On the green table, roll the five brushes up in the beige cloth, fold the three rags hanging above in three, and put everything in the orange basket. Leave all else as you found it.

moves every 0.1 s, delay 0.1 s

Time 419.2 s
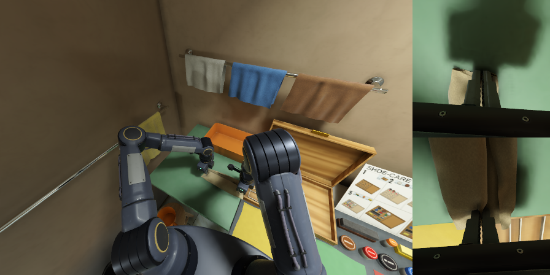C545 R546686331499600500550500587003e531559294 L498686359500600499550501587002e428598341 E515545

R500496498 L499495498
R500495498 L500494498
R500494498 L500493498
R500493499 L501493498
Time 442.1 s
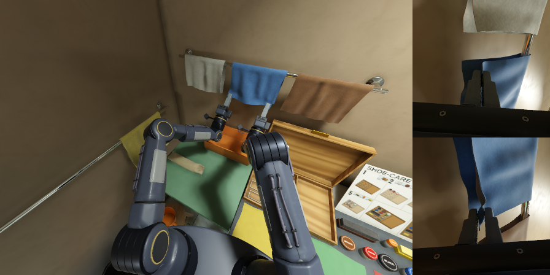C545 R575594400539436566469423444009e539575309 L532593423538436567468423445002e454592344 E515545

R501500498500500500497
R500499498500500500497
hold
R500499499500500500497
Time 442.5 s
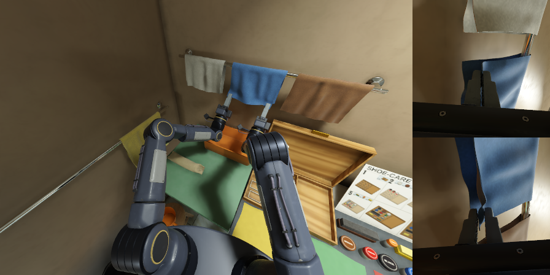C545 R575595400539436566469423444009e539575309 L532593423538436567468423445002e454592344 E515545

R501499499500500500497
R500498497499499500497 L500498498499500501500e496501500
R498497493497497502497 L499498495497501502500
R495495490495496503497 L496496492495502503500
R494494488494496503497 L496495491494503504500
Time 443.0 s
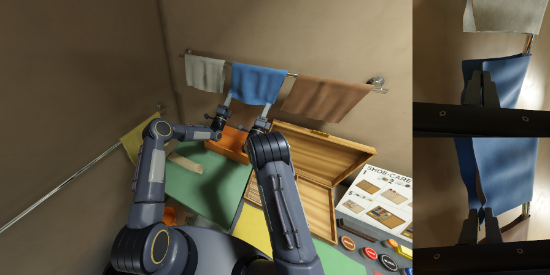C545 R575594399538438568470422445009e539573307 L531593422539438568468422446002e452591343 E515545

R495493487494496503497 L495494490495503504500
R495492487495496503497 L495495489495502503500
R494492487493494503497 L494493488493503504500
R493491486489491504500 L494492487490505507500
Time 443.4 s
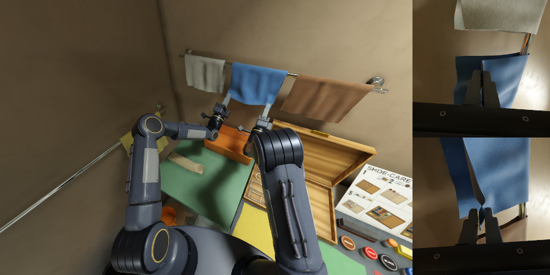C545 R572592394537446576477416451009e539564301 L529591419545445571471416454002e447583340 E515545

R493490483486489504497 L493490485488507509500
R492488481485488505500 L492489482488508510500
R492488480485488505497 L491488480488507510500
R492487480486489505500 L490487480487507510500
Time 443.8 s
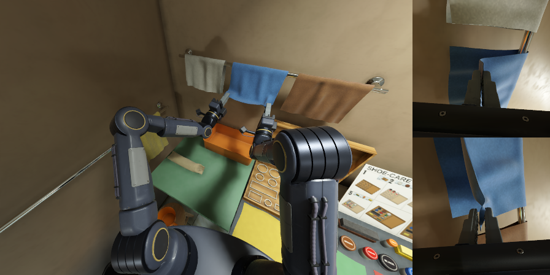C545 R569588388527463589489407465009e544549286 L526588413557463573478407470002e438569330 E515545

R494490483489491503500 L491488483490506508500
R496495491494495501500 L495494491495503504500
R499499498498498500497
hold
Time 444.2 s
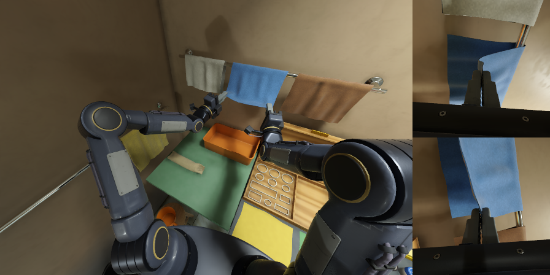C545 R566584382517479596497402479002e552541271 L523584407566480573486402485002e432559319 E515545

hold
R500498498500500500504
hold
R500499499
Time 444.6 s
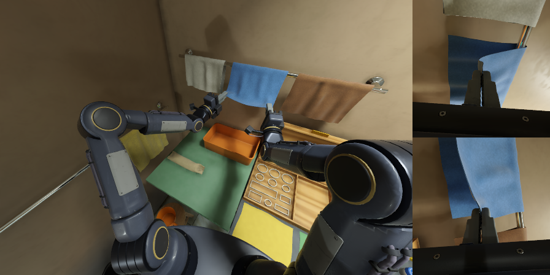C545 R566584382516479596497402480002e553541270 L523584407566480573486402485002e432559319 E515545

hold
Re495501503
Re484501503
Re475503504
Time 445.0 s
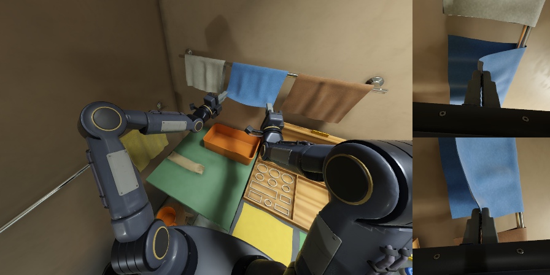C545 R566584382516479596497402480002e552541270 L523584407566480573486402485002e432559319 E515545

Re472504503
Re471506504
Re470507505
R499497495498501501500e476503496 L499496495499500502500
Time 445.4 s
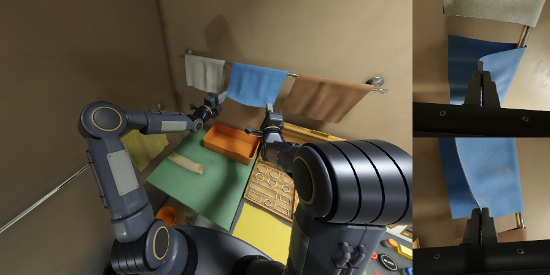C545 R566584382516479597497402480002e541542271 L523584407566480573486402485002e432559319 E515545

R495491487493501502500e492492474 L495491487495500505500
R492485479489500502500 L492485479491500508500
R491484476487500502500 L491483475489500510500
R491485477486500503500 L491485476489500510500
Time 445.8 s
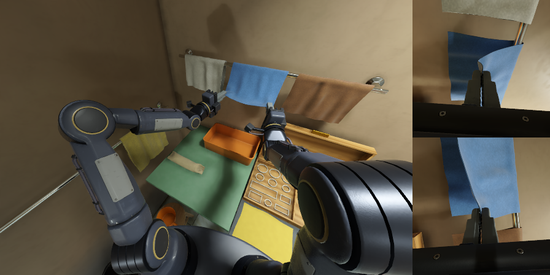C545 R564580377517491598499400491002e537539261 L520580402567491574494400494002e430553311 E515545

R490488479486500503500 L491488479489500510500
R490490479485500502500 L490489480489500510500
R490492478485500502500 L489490478489500510500
R489492477486500503500 L489492477490500509500
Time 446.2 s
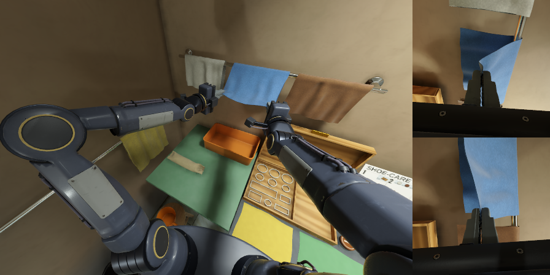C545 R560576368517512598502401512002e540535242 L516575393566513574508401510002e428545295 E515545

R490493478488501503500 L490493479491499508500
R490494478489502502500 L490494480491499508500
R491494478489502502500 L491494478492499508500
R491494479489502502500 L491495478492499507500
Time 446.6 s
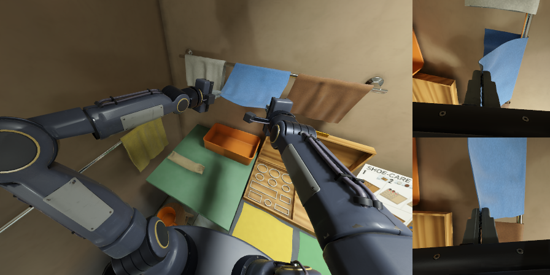C545 R555573359518530594506405529002e532538230 L511572385563531572520405523002e423544286 E515545

R491495478489502503500 L492495477492500507500
R491496478489502503500 L491495478491500507500
R491497478489502502500 L492497478491499508500
R492499478489502502500 L492498478492499508500
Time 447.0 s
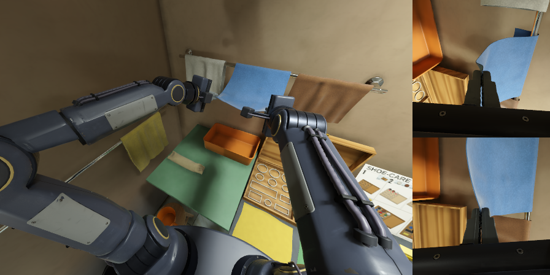C545 R552571350519545587511411544002e524541223 L507571376558545568529411535002e426541275 E515545

R492500479490501502500 L492499478492499507500
R493500482491501502500 L494498481493500506500
R496500490 L497499490496500503500
R499500497498501501500 L498500497
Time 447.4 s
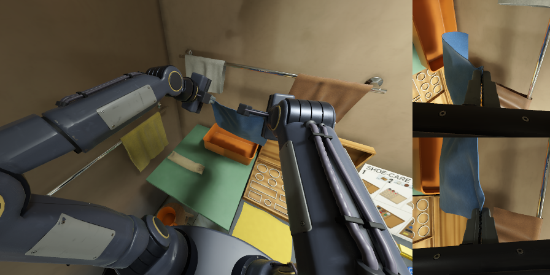C545 R548571343519557580514418555002e520544220 L505570368553557563537418544002e434537264 E515545

hold
hold
hold
hold
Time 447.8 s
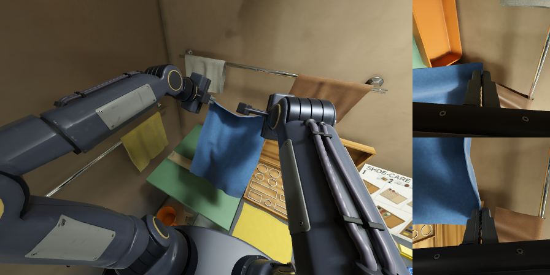C545 R548571343519557580515418555002e520544220 L504570368553558562537418544002e435537263 E515545

hold
hold
hold
hold
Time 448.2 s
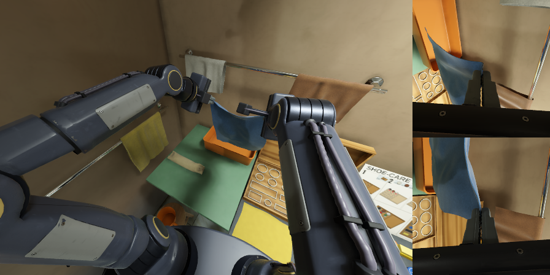C545 R548571343519557580515418555002e520544220 L504571368553558562537418544002e435537263 E515545

hold
hold
hold
hold
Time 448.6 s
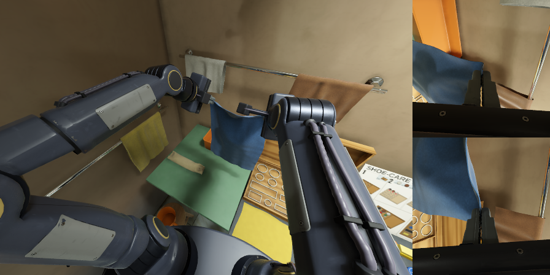C545 R548571343519557580515418555002e520544220 L504571368553558562537418544002e435537263 E515545

hold
hold
hold
hold
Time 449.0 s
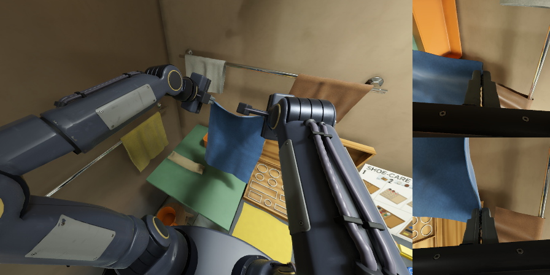C545 R548571343519557580515418555002e520544220 L504570368553558562537418544002e435537263 E515545

hold
hold
hold
hold
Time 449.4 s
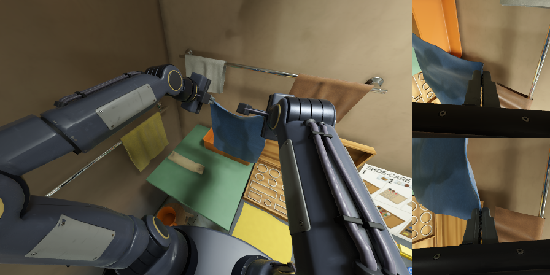C545 R548571343519557580515418555002e520544220 L504570368553558563537418544002e435537263 E515545

hold
hold
hold
hold
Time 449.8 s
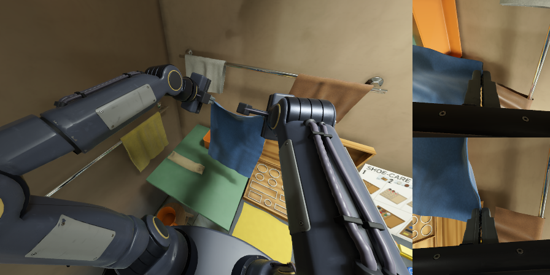C545 R548571343519557580515418555002e520544220 L504570368553558563537418544002e435537263 E515545

hold
hold
hold
hold
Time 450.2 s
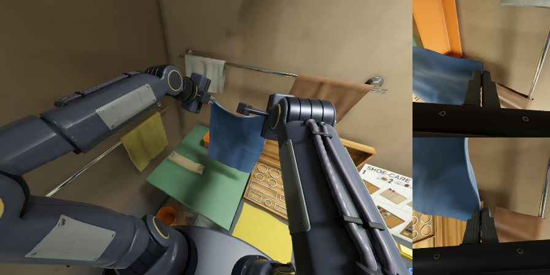C545 R548571343519557580515418555002e520544220 L504570368553558563537418544002e435537263 E515545

hold
hold
hold
hold
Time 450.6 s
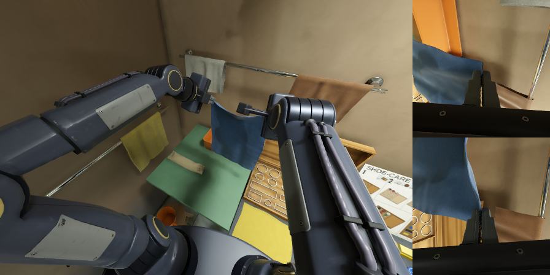C545 R548571343519557580515418555002e520544220 L504570368553558563537418544002e435537263 E515545

hold
hold
hold
hold
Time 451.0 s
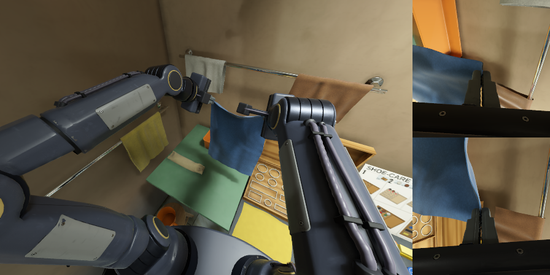C545 R548571343519557580515418555002e520544220 L504570368553558563537418544002e435537263 E515545

hold
hold
hold
hold
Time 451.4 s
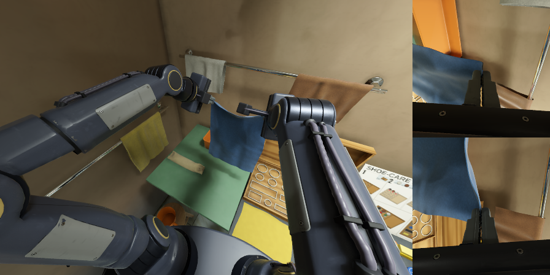C545 R548571343519557580515418555002e520544220 L504570368553558563537418544002e435537263 E515545

hold
hold
hold
hold
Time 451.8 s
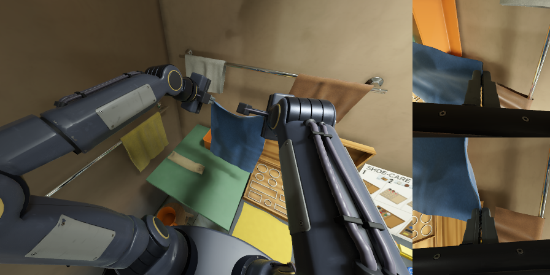C545 R548571343519557580515418555002e520544220 L504570368553558563537418544002e435537263 E515545

hold
hold
hold
hold
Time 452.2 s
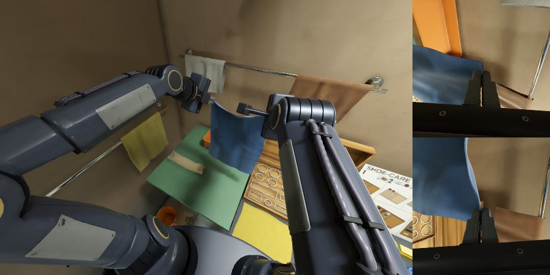C545 R548571343519557580515418555002e520544220 L504570368553558563537418544002e435537263 E515545

hold
hold
hold
hold
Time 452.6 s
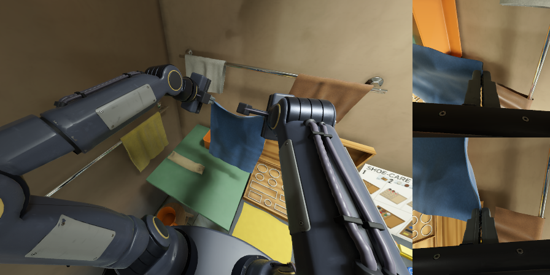C545 R548571343519557580515418555002e520544220 L504570368553558563537418544002e435537263 E515545

hold
hold
hold
hold
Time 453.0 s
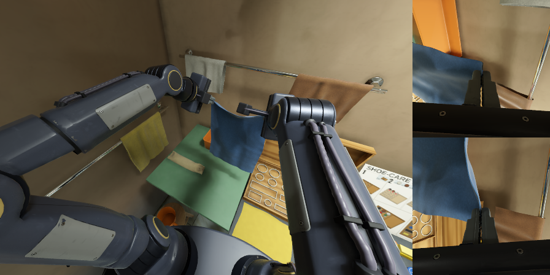C545 R548571343519557580515418555002e520544220 L504570368553558563537418544002e435537263 E515545

hold
hold
hold
hold
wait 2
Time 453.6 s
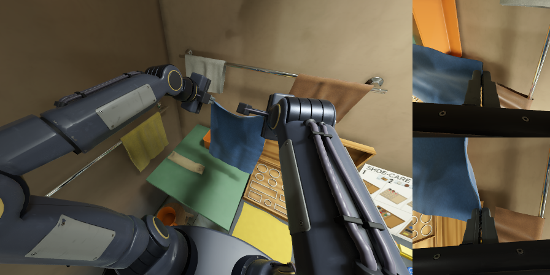C545 R548571343519557580515418555002e520544220 L504570368553558563537418544002e435537263 E515545

hold
hold
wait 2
R501500499 L501501499
R504504501498501500500e503498505 L503505502498499502500e489503515
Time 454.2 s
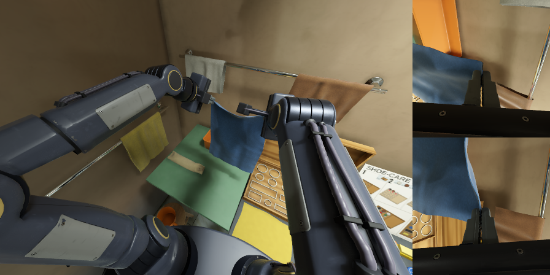C545 R548571343519557580515418555002e520544220 L504571368553558563537418544002e435537263 E515545

R507508504496503501500e504496510 L505510504496499503500e473509534
R508510507495504502500e504495513 L504509507496498503500e465516545
R507511507495504502500e504496515 L505509508496497503500e471517547
R509515507493505502500 L505513511495496504500e485516545
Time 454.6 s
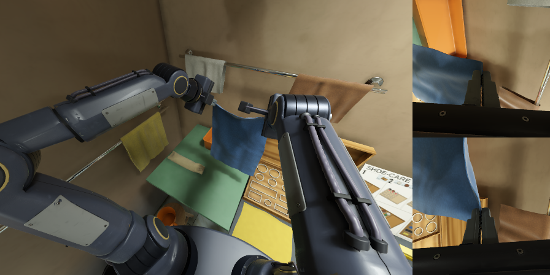C545 R551575345522562575518422559002e521542223 L506574370549563560539422549002e426541275 E515545

R513519508492507503500e502496525 L509519511494496505500e497514544
R513521509490508504500e505495527 L510522511492495506500
R511520508490507504500 L508521510492495507500
R509521506491506504500 L507521508492495507500
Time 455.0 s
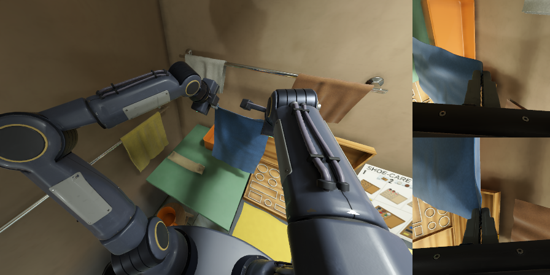C545 R555583349526572565528431566002e522541233 L509582375540572556541431559002e423547293 E515545

R508521506492505504500 L506521507493496506500
R507521505492505504500 L505521506492497505500
R507521505491505504500 L504521506492497505500
R505519503491505504500 L503519504492497505500
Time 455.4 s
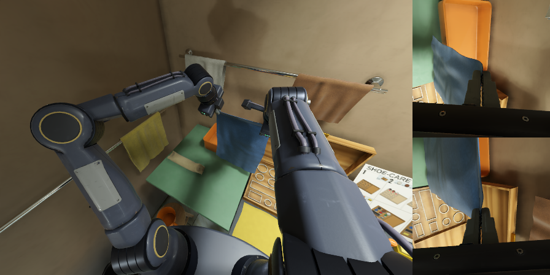C545 R558592352526581553537441572002e522540244 L512592379531581549543442569002e428551306 E515545

R503517500492504504500 L502517501493497505500
R500514496493503504500 L499514497493498505500
R498512493493501504500 L497512494494499504500
R496511491494500504500 L495511491494500504500
